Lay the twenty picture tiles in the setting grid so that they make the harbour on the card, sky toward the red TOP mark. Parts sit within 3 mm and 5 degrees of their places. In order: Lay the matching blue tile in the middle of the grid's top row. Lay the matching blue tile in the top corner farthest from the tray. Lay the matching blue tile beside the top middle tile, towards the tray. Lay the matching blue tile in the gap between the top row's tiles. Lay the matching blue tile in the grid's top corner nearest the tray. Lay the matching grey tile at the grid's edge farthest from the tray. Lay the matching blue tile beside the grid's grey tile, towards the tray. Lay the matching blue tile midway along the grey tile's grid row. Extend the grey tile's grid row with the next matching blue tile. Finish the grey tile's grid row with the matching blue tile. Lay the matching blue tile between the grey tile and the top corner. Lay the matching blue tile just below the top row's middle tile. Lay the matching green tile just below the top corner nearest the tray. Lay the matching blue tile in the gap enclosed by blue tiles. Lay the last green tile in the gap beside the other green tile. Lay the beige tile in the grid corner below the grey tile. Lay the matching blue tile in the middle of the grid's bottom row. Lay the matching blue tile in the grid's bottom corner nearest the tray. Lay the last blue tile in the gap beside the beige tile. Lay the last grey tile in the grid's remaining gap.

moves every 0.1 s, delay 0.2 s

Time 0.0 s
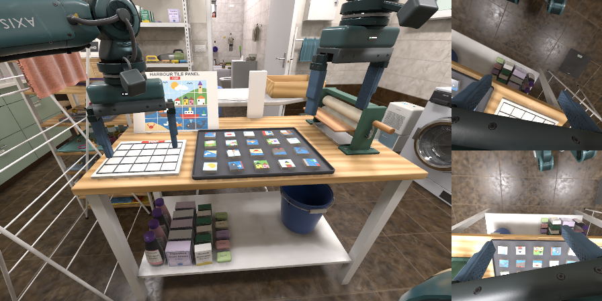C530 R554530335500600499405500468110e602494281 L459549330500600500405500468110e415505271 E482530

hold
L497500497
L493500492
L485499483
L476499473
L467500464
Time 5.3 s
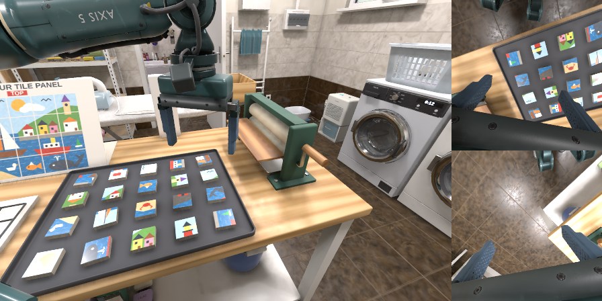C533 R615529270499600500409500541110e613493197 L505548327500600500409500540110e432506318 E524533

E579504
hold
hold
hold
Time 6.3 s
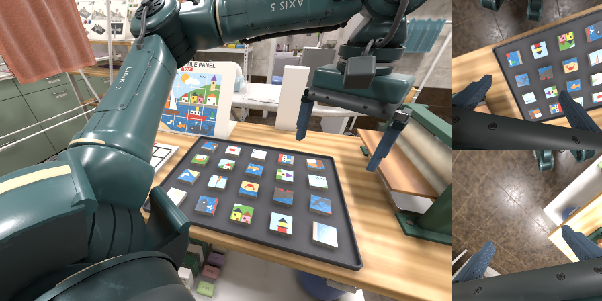C534 R623528219499600500434500575110e592493153 L547547316500600500433500575110e477505338 E549534

L475507506500496500460
L464512509500494500466
L454518511500492500500
L447523513500491500500e445523505
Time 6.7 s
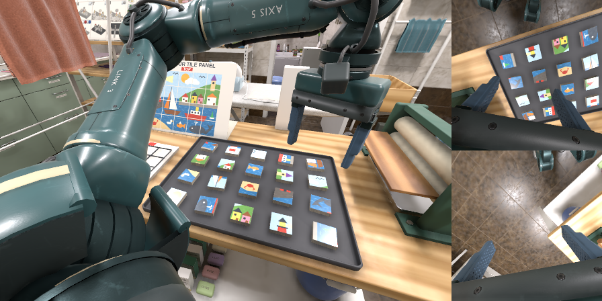C534 R623528219499600500434499575110e592493153 L538550319500600500429500571078e467509341 E549534

L445526514500490500500
L446527514500490501500
L447530516500490501500
L448530518500491500500
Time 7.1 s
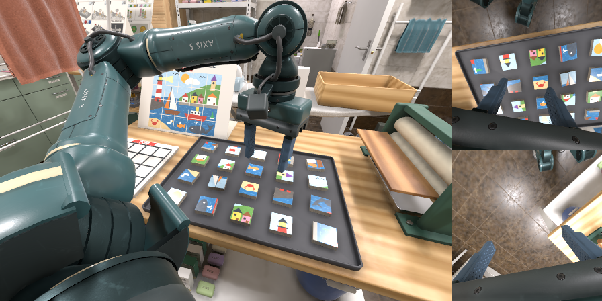C534 R623528219499600500434499575110e592493153 L515561324501600500420500560062e443521342 E549534

L447532519500491500500
L447533518500491501500
L445534515500490501500
L445534510500491501500
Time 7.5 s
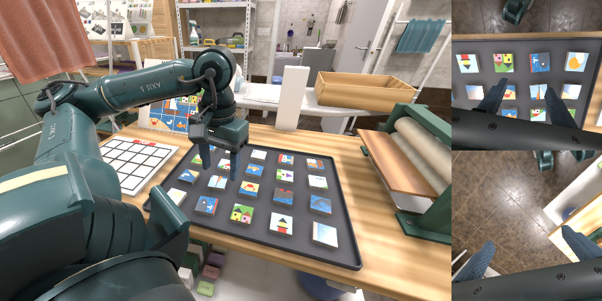C534 R623528219499600500434499575110e592493153 L492575332501600500413501548062e420541333 E549534

L453529505500493501500
L463523502500494501500e472520460
L476515501500496501500e483506473
L487508501e490500485
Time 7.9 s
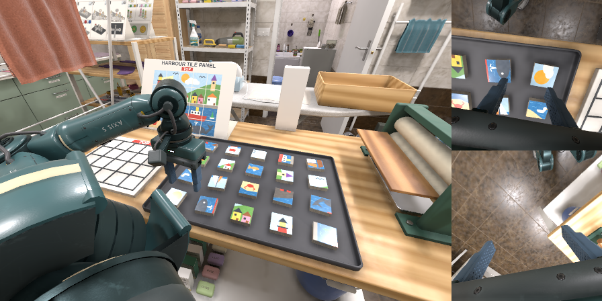C534 R623528219499600500434499575110e592493153 L472588334501600500408501538062e404557314 E549534

L495503502500499500500e496498494
hold
hold
L500500500
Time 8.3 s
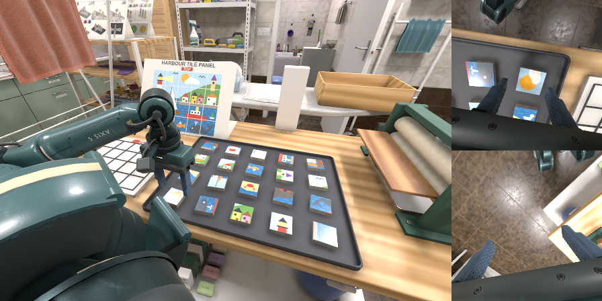C534 R623528219499600500434500575110e592493153 L468590335500600500407500536062e401556310 E549534

L499501500
L497506500
L495510501e495497492
L496513501e495494492
L499514501500500501492e496494496
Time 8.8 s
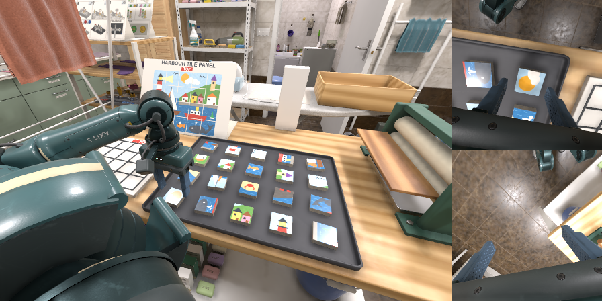C534 R623528219499600500434500575110e592493153 L467592335500600499407500536062e400556308 E549534

L500512500
L500509500500500500500
hold
L500501500
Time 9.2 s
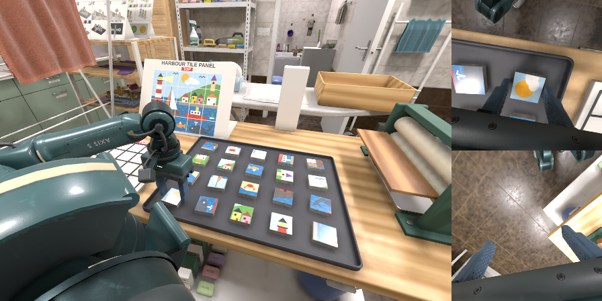C534 R623528219499600500434500575110e592493153 L467597335499600499407499536054e399554307 E549534

hold
L500500500500500500481
hold
hold
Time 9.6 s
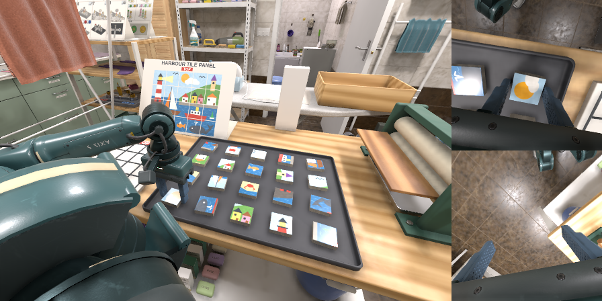C534 R623528219499600500434500575110e592493153 L467597335499600500407500536048e399554307 E549534

hold
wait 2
L499491502500498500500
L495482506500495500500e498491500
L486477518500486500500e497483498
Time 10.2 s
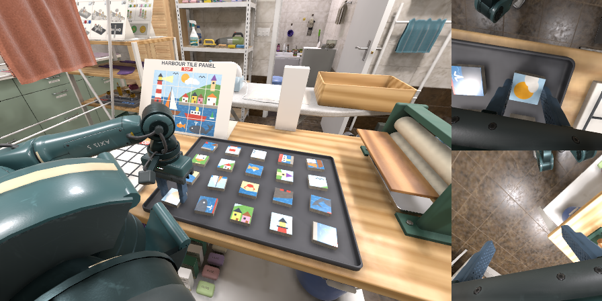C534 R623528219499600500434500575110e592493153 L467597335499600499407500536047e399554307 E549534

L475478531500476500500e495481494
L466484542500466500500e495480493
L462491547500462500500e497484496
L461496549501461500500e500491501
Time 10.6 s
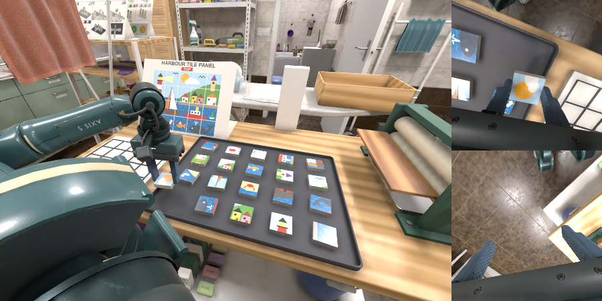C534 R623528219499600500434500575110e592493153 L457587347500600499400500503047e397547305 E549534

L460499550501461501500e503496506
L460501550501461501500e506498512
L460503550501460500500e508498516
L461504550501460500500e511498519
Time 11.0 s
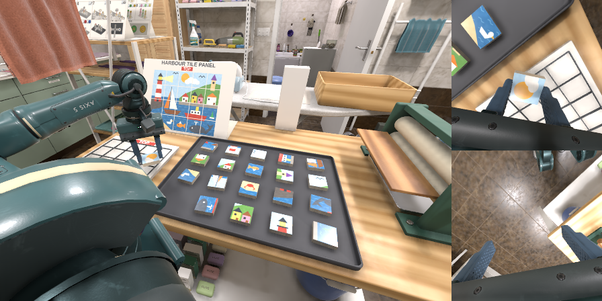C534 R623528219499600500434500575110e592493153 L440586368500600499415500448047e398544307 E549534

L462505547500462501500e514499522
L467506541500467501500
L475505532501475501500
L483503522501483501500
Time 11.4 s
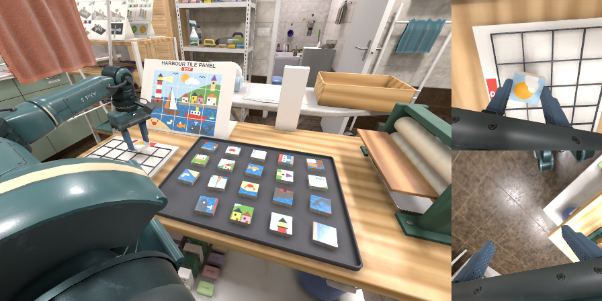C534 R623528219499600500434500575110e592493153 L424588387501600499454499411047e404543316 E549534

L491501512501491501500
L496501505500496501500
L499500502500499500500
L500500500
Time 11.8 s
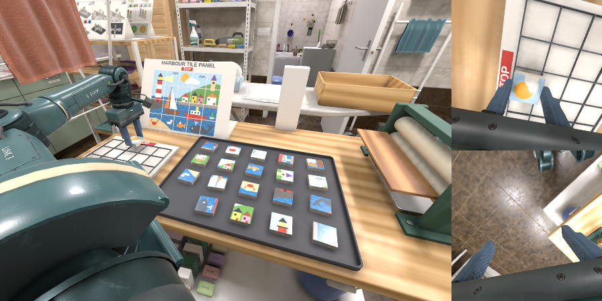C534 R623528219499600500434500575110e592493153 L419589393500600500471500404047e407543320 E549534

hold
L500501500
L499506500
L499511500500500501500
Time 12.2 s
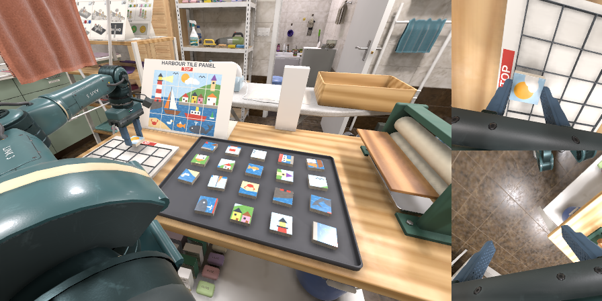C534 R623528219499600500434500575110e592493153 L419589393500600500470500404047e407543320 E549534

L499512499
L500511499
L500509500
L500506501500500500510
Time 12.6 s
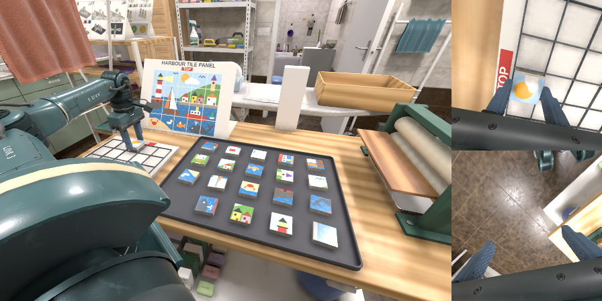C534 R623528219499600500434500575110e592493153 L418594393499600500470500404047e406543319 E549534

L500502500500500500507
hold
L500500500
hold
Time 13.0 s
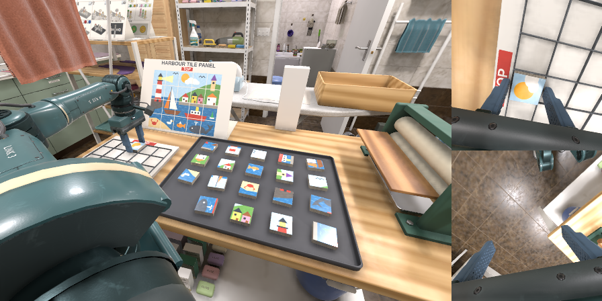C534 R623528219499600500434500575110e592493153 L419595393499600500470500404054e406543319 E549534

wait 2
L500493500
L501486499500500500508
L506483496
L512484491
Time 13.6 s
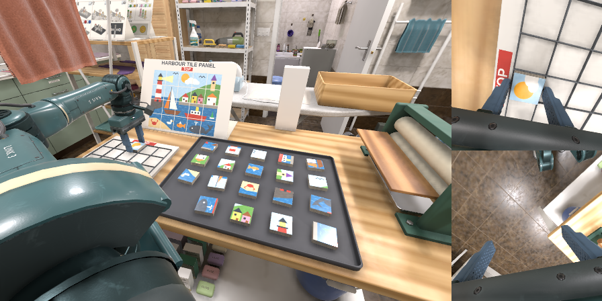C534 R623528219499600500434500575110e592493153 L419594393499600500470500404054e406543320 E549534

L524487483e494502493
L536490475e492504492
L547494467e493503491
L553498463e495501493
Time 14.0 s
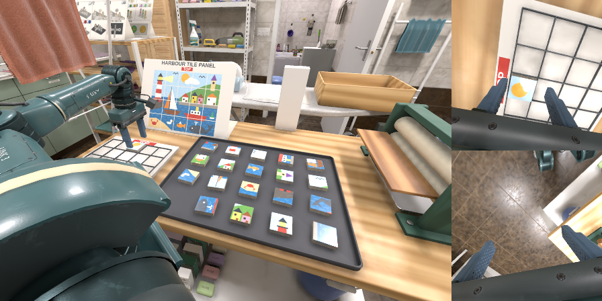C534 R623528219499600500434500575110e592493153 L426587388499600500470500404062e404543317 E549534

L554500462e498501498
L556500461e502500503
L556500461e506500508
L556500461e510499514
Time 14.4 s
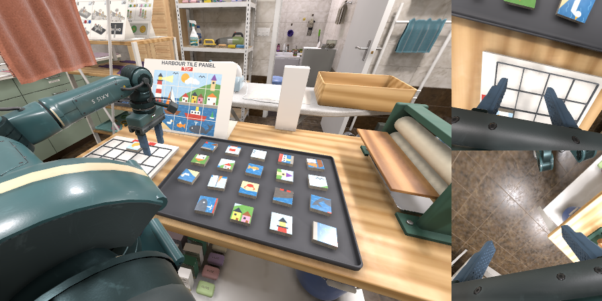C534 R623528219499600500434500575110e592493153 L448586373499600501471500404062e403543315 E549534

L555500462e514500519
L555500462
L556501461498499499500
L555501462
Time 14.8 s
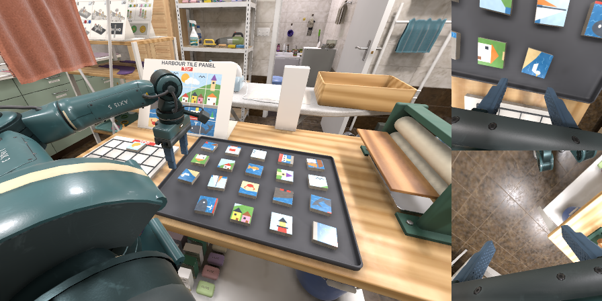C534 R623528219499600500434500575110e592493153 L472586357499600501471501404062e409543322 E549534

L555500462
L555500462
L556502461e553497533
L555504462e559497530
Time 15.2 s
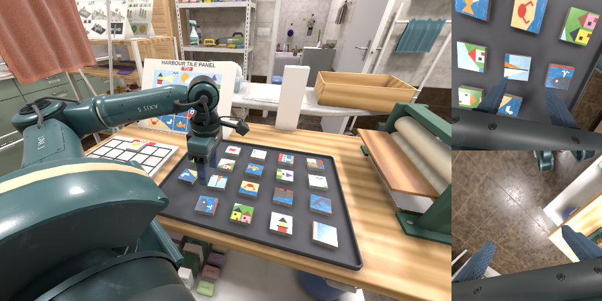C534 R623528219499600500434500575110e592493153 L495586341500600500472500404062e425543336 E549534

L555508462e564496525
L553511463e565501520
L545510470e558503512
L535509476e545502506
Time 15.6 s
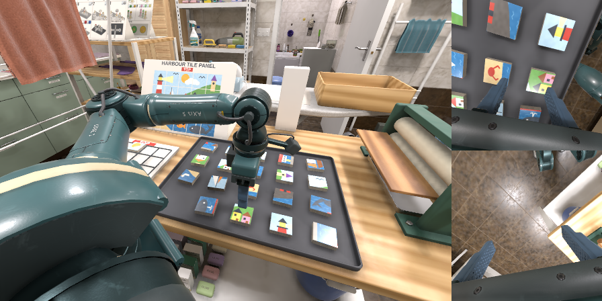C534 R623528219499600500434500575110e592493153 L519589325500600500471500404062e452542347 E549534

L523506485
L513502492
L505500497
L501500499500500500500
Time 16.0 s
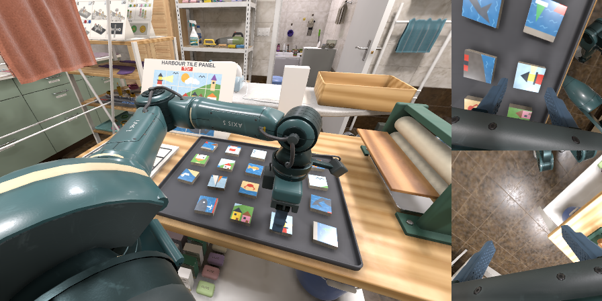C534 R623528219499600500434500575110e592493153 L532592316500600500471500404062e466542349 E549534

L500500500
hold
hold
L500506501
L500512501500500500492
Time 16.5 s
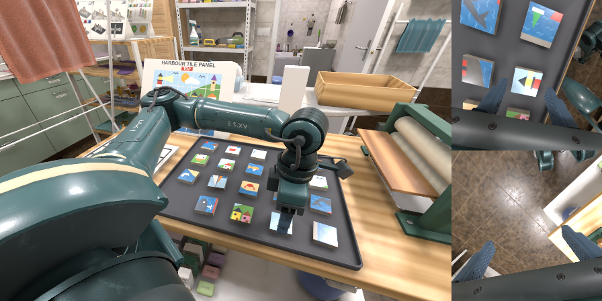C534 R623528219499600500434500575110e592493153 L533592315500600500471500404062e467542349 E549534

L500513500
L500511500
L500506500
hold
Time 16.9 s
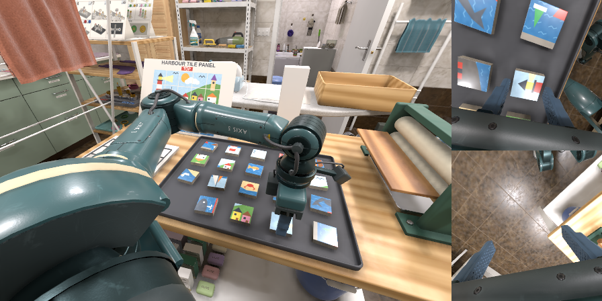C534 R623528219499600500434500575110e592493153 L533596315500600500471500404054e466544349 E549534

hold
L500500500500500500481
hold
hold
hold
